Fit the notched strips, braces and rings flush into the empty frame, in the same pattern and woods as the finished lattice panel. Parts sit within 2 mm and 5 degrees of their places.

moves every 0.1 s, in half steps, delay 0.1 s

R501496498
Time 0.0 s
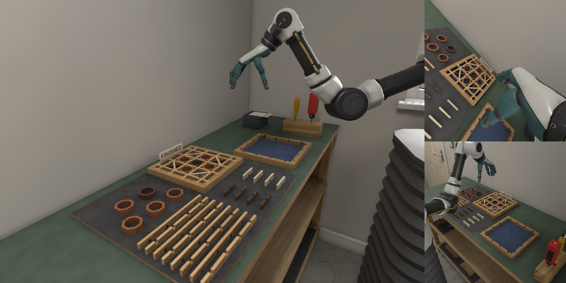C521 R532535470500600500405500532096t515488623i521606624m504606625r487607622l472604602e601545438

hold
Ri501500500r500489501l500498501
Ri502500500m501500500r500458494l502476507
Ri502500500m502500500r502437467l506446496
Rm502500500r503451448l507440468
Rl505463455
Rl501490466
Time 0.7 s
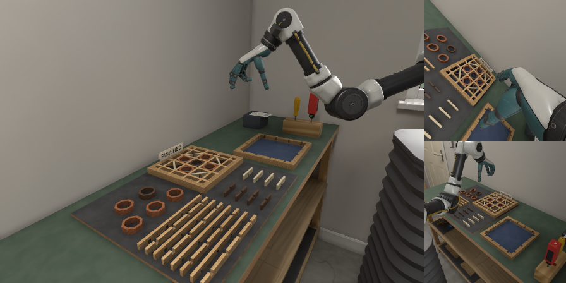C521 R532535470500600500405500532096t515488623i523605624m506606625r489542589l477548596e601545439

Rl500500486
Rt500501500i500499500m500499500r500501495l500501494
R499504498500504500500t500512501i500485501m500488500
R497512503500508500500
R492526509499514498500t500514501i501488500m500488500r500500499
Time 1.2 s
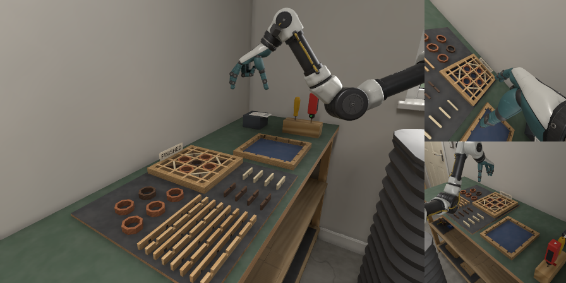C521 R532536470500600500406500533095t515491624i523600625m506603625r490540567l479539560e601545438

R488538516499520498500t500512500i501489500m500488500
R485552521501526498500t500513500i500488500m500488500
R485562526501532498500t500512500i500488500m500488500
R487572527503534497500t500511500i500488500m500488500
R488576529506534498500t500510500i500488500m500488500
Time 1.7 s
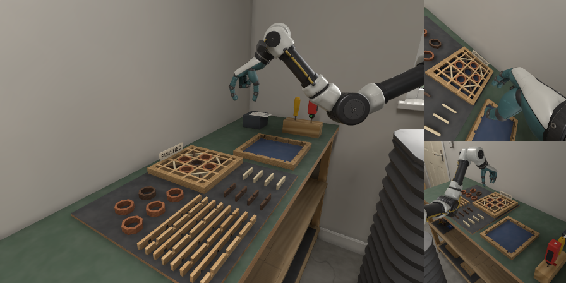C521 R529548475502600499414502551053t515513624i524579625m506582625r490540566l479539560e603549438

R490582528508534500500t500509500i500488500m500488500
R490586528508534500500t500510500i500488500m500488500
R494592527511532501500t500510500i500494500m500489500
R495594526513528502500t500510500i500496500m500494500
R500590521514524504500t500504500m500497500
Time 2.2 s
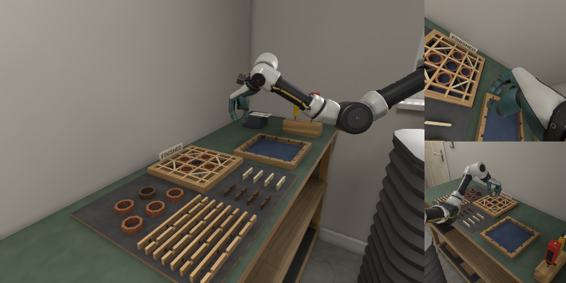C521 R525571484504600505434499575019t515528625i524561626m506563626r490540566l479539560e607556438

R501586516514520504500
R501572510511516503500t500505498i499496499m500496498r500500499l500500499
R504556505509510503500t500502500i500499500m500499500r500499500l501500500
R502532501i500501500r500499500
R504514499502502501500i500502500r500500501
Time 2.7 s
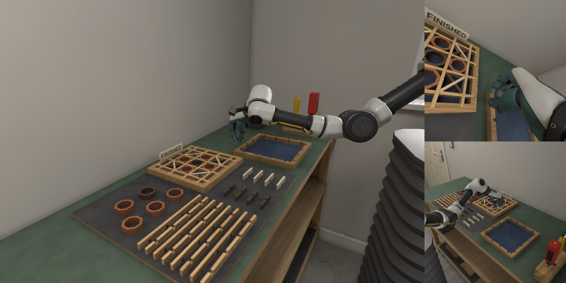C521 R525592489502599515447489584007t515535624i523558625m506558625r490540566l479539559e612563438

hold
R501496498
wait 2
Rr500500499
R501494498
R501492496
hold
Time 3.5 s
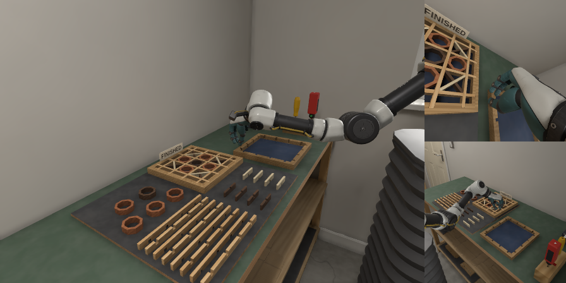C521 R525594489502599515448488585010t515534625i524559625m506559626r490540566l479539560e613564438

hold
hold
B499501502
B497507509
B494517521
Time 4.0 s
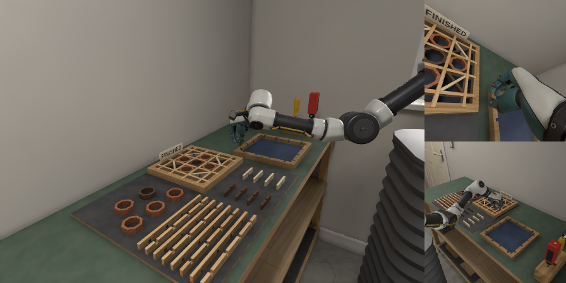C521 R525594488502599515448488584010t515534625i524559625m506559626r490540566l479539560e613563437

R502494491 B490527534
B487535544
B484541552
B482545557
B480547561
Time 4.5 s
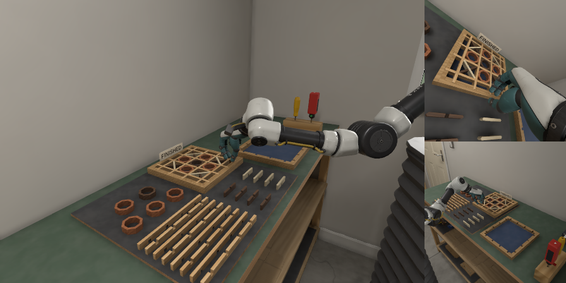C521 R513593445499599516435488575010t515534625i524559625m506559626r490540566l479539560e609563412

B480547562
B481545558
B482542554
B485535546
B489528537
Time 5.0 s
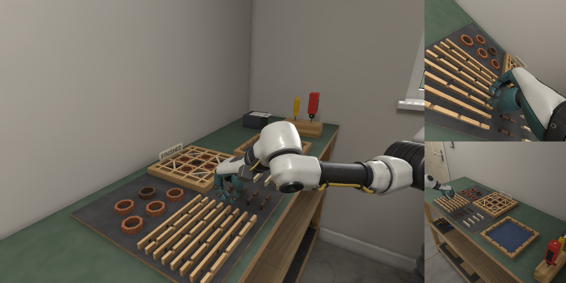C521 R510593384496599515420488559010t515534625i524559625m506559626r490540566l479539560e610564373

B493520525
B496510513
hold
hold
hold
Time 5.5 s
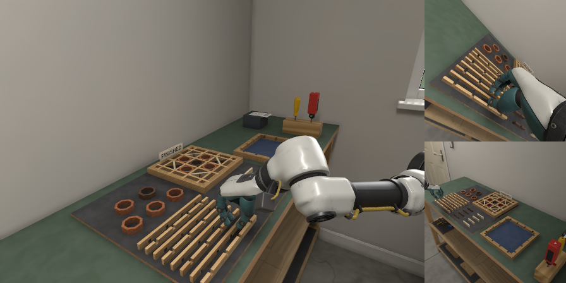C521 R511593367495599515417488554010t515534625i524559625m506559626r490540566l479539560e612563359

hold
hold
hold
hold
hold
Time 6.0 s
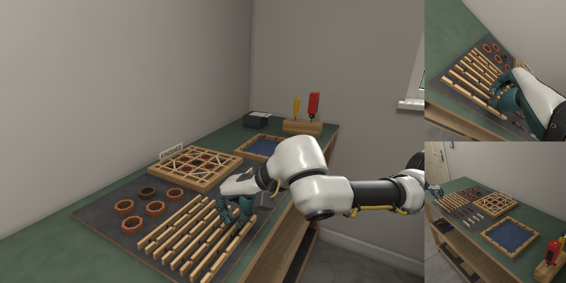C521 R511593367495599515417488554010t515534625i524559625m506559626r490540566l479539560e612564359

R502500499
R502510499
R502524501
R501536504
R502542506499502498500
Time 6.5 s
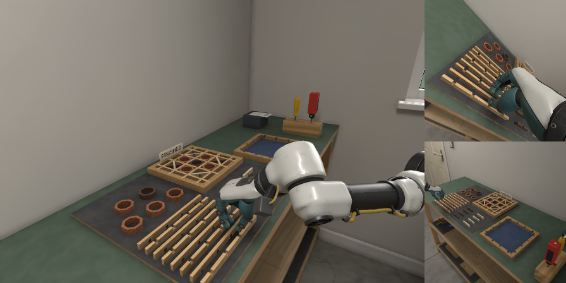C521 R511597368495599515417488554010t515534625i524559625m506559626r490540566l479539560e613564359

R502538506
R501528504
R502512499
hold
hold
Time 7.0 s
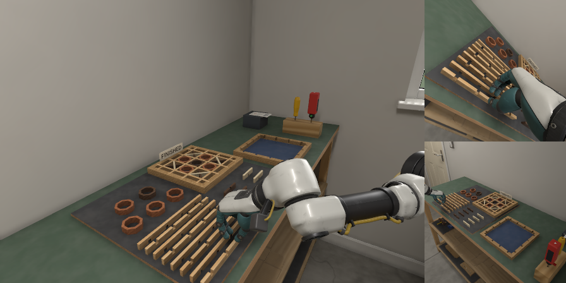C521 R511605369496599515417489555010t515534625i524559625m506559626r490540566l479539560e613565361

R501506498
R501514496
R501518496
R501516498
R502514499
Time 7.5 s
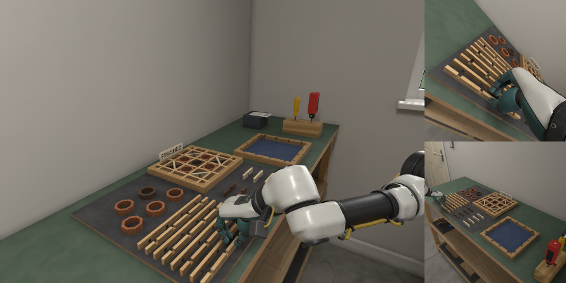C521 R511609368496599514417489554010t515534625i524559625m506559626r490540566l479539560e613565361

R502510499
hold
hold
hold
Rt501507499i498497500m499497500
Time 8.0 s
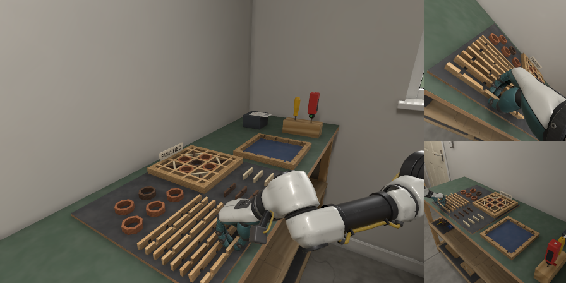C521 R511611368496599515417489554010t515534625i524559625m506559626r490540566l479539560e613565362

hold
Ri498497500m499497500
Rt500508499i499496500m499496499
Rt500510498m499494498
Rt500512497i499494499m499493497
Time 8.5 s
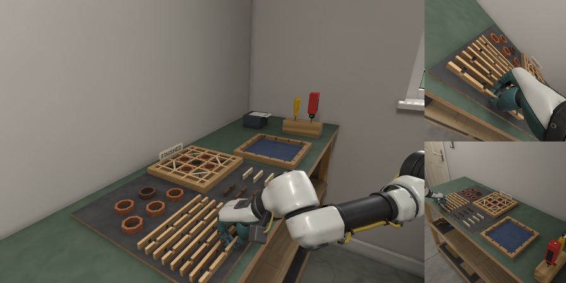C521 R511611368496599515417489554004t515538625i521558626m504557626r490540566l479539560e613565362

Rt500512496i499494498
Rt500511496
Rt500510497
hold
hold
R504484499
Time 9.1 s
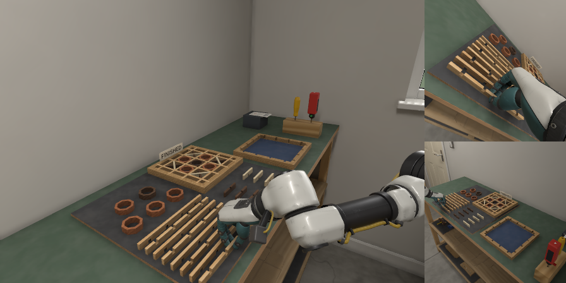C521 R511611368496599514417489554003t514538625i521557626m503556626r490540566l479539560e613565362

R503470503500498500500
R505458515497492497500
R510454533496486495500
R511460549494478494500
R514472559493474490500
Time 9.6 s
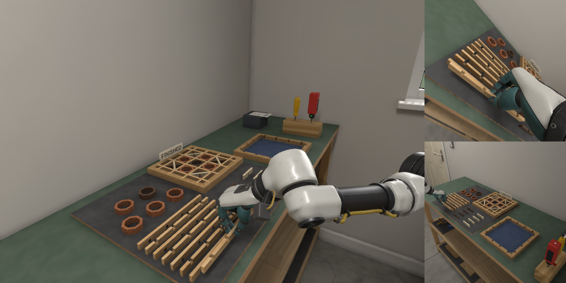C521 R512603373498599512413492549003t514538625i521557626m503556626r490540566l479539560e613567363

R514484559495476489500
R512492553495478491500
R508496541495482491500
R507496531496486493500
R505494515499492496500
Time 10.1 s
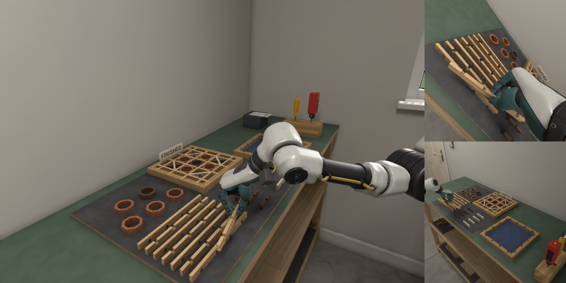C521 R514601387505600507405502530003t514538625i521557626m503556626r490540566l479539560e613570375

hold
hold
R503496497501500502500
hold
R502498499
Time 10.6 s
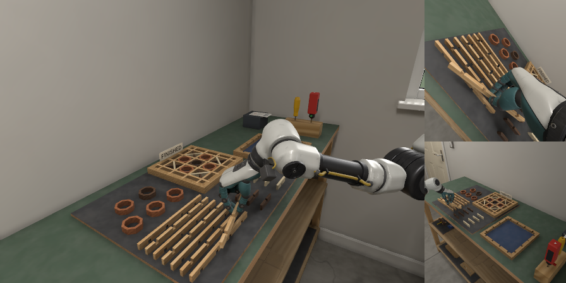C521 R514600388505600507404503528003t514538625i521557626m503556626r490540566l479539560e613571377

hold
B499499497
B497495487
B495490472
B492485458
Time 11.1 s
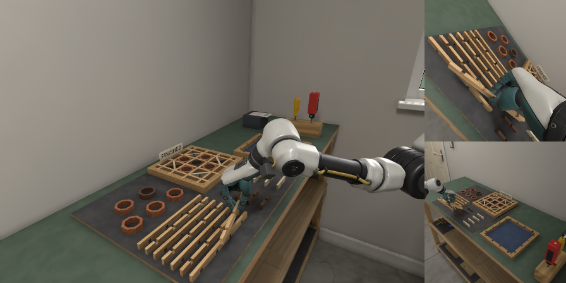C521 R516601394505600507405503531003t514538625i521557626m503556626r490540566l479539560e614571379

B489481446
B487478437
B486476432
B486475429
B486475429
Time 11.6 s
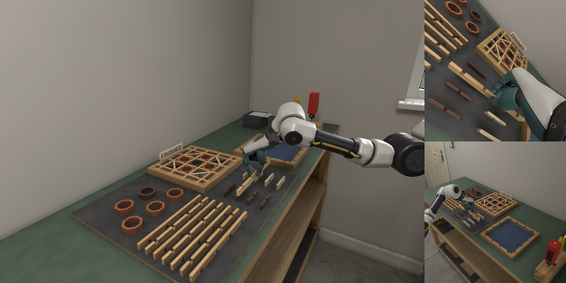C521 R538601442506600506414503551003t514538625i521557626m503556626r490540566l479539560e628571403

B486477434
B487479440
B490482450
B492486460
B495491475
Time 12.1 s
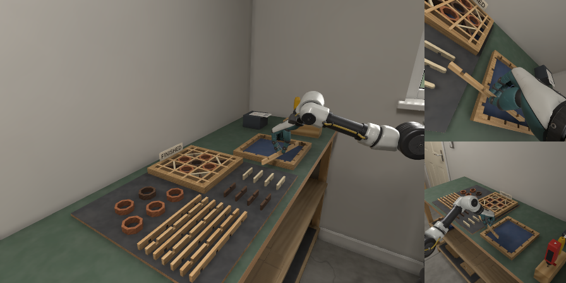C521 R570600483507600504428503570003t514538625i521557626m503556626r490540566l479539560e650571426

B498496489
hold
hold
hold
hold
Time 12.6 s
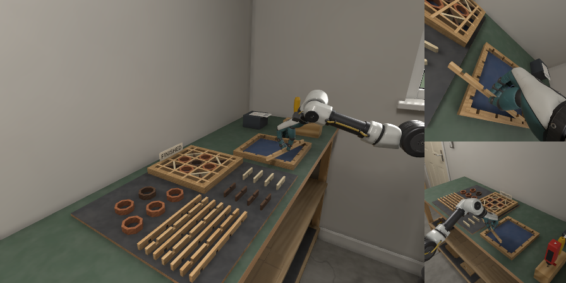C521 R574601488508600504430503572003t514538625i521557626m503556626r490540566l479539560e654571429

hold
hold
hold
hold
R511496509497494497500
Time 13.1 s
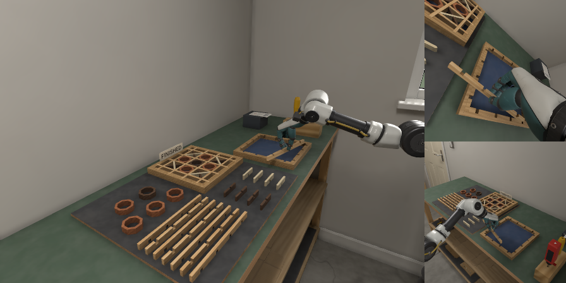C521 R575601488508600504430503572003t514538625i521557626m503556626r490540566l479539560e655571430

R522496525492486494500
R533494540489480493500
R539496547486476489500
R539502547486474489500
R536506541488476489500
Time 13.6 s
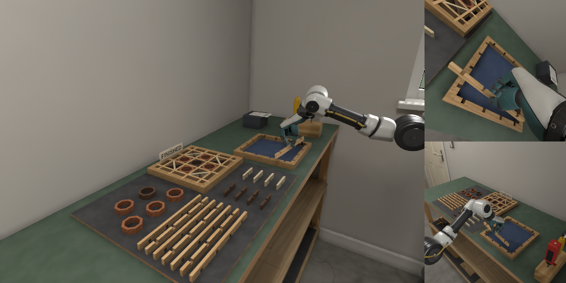C521 R582601497515599497421514559003t514538625i521557626m503556626r490540566l479539560e657570439

R528516529491482492500
R518522518494490495500
R508514506497496497500
R502502499499498498500
hold
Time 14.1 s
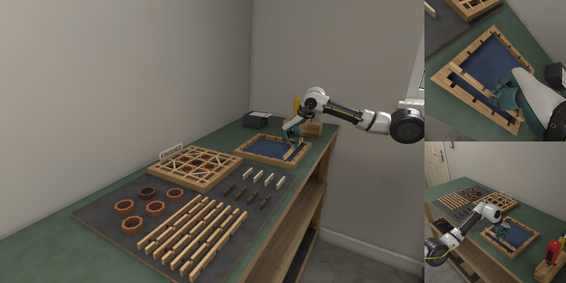C521 R587605503521598493415522549003t514538625i521557626m503556626r490540566l479539560e659567448

hold
R501502498
R501506498
R501506498
R501502498
R502500499
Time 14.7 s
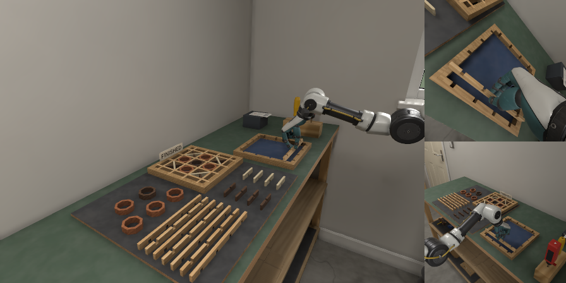C521 R587607503521598493415522549003t514538625i521557626m503556626r490540566l479539560e659567448

R504498501
R505498503
hold
R500496500
hold
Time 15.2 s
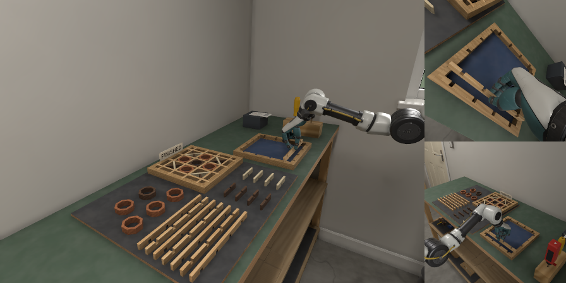C521 R587608504521598493415522548003t514538625i521557626m503556626r490540566l479539560e660567448

R499496498503500503500
R501498496507500508500
R505498494511500515500
R506500494514500519500
R508500491515500523500
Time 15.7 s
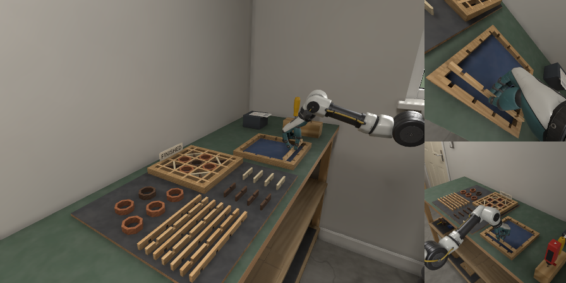C521 R587608504515599497414515549003t514538625i520557626m503556626r490540566l479539560e663570447

R508500491515500521500
R505500494510500514500
hold
R501496498
hold
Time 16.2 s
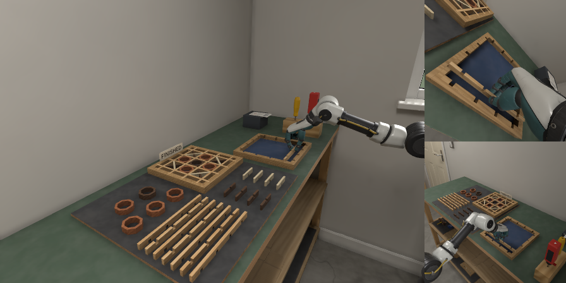C521 R588608503501600507413498550003t514538625i520557626m503556626r490540566l479539560e671578443

R501496498
R501498498501500502500
R501504498504500505500
R503508497
R501508498
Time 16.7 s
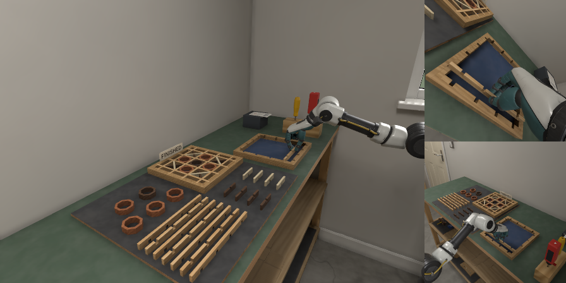C521 R588609503500600508413496550003t514538625i520557626m503556626r490540566l479539560e672578443

R501508498
R502506499
R502502499
hold
R501498498
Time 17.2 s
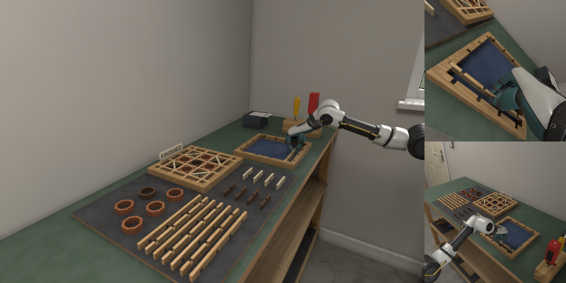C521 R588611503499600508413495550003t514538625i521557626m503556626r490540566l479539560e673579443

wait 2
Rt500502499i500497499m501500500
Rt500499500i500499500m500499500
Rt500498500i500502500m499502500
Rt500497500i499504500m499504500
Rt500497500i499505500m499504500
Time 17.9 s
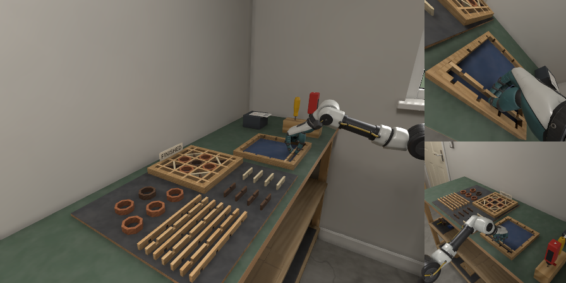C521 R588612503499600508413495550007t515535626i521558626m503557626r490540566l479539560e673579443

Rt500497500i500502500m500501500
hold
R501494498t500496500
R501490498
R501484498t499495501
R499474496
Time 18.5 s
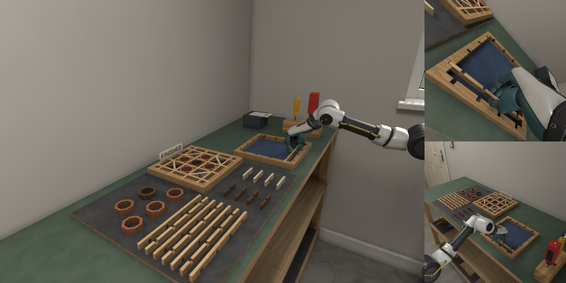C521 R588611504499600508413495550011t515534625i520561626m502559626r490540566l479539560e673579443

R495464491502502501500
R479458479502508501500t500498500i501500500m501500500
R460458464502516501500t501502499i502499500m502500500
R441472449502524501500t501503499
R429488438502530501500t501503499i502499499m502500499
